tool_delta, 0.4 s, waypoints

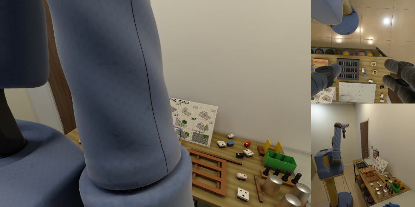R -469 -6 539, 0 100 0, -92 0 39, 74, tips 0 -50 177, 15 46 178, -15 46 178. Base. Camera 738, 1 45 89, 100 -2 0

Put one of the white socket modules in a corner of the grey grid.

R461469492500511551493t500504500i500499500m500499500 B500500500
